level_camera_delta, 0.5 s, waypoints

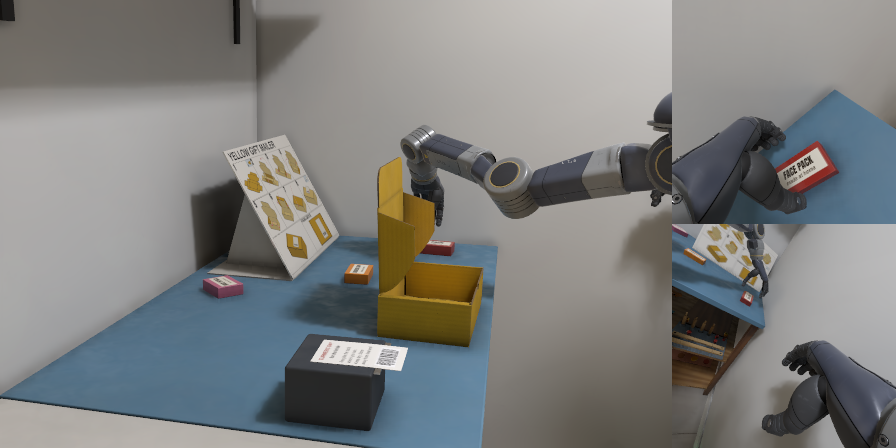R 773 298 1590, -25 95 18, -78 -31 55, 76, tips 15 1 124, 21 92 125, 4 92 125, -13 93 121, -28 94 107. L 240 366 1700, 0 100 0, -32 0 -95, 81, tips 15 1 124, 21 -94 125, 4 -95 125, -12 -95 122, -28 -96 106. Base. Camera 1253, 0 21 98, 100 -1 0

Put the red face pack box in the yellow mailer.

R500500500t500500500i500500500m500501500r500500500l500500500 L504535497500500500474t500485500i500512500m500513500r500512500l500511503 B500500500
